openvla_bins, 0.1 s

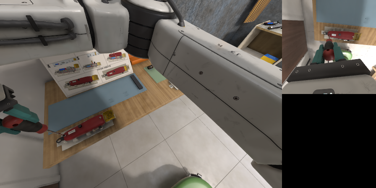R -306 74 246, -3 56 83, 70 -58 42, 31. Base. Head -28 54. Camera 1304, 0 -58 -81

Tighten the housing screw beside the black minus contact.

127 128 128 128 151 160 70 128 128 128 128 128
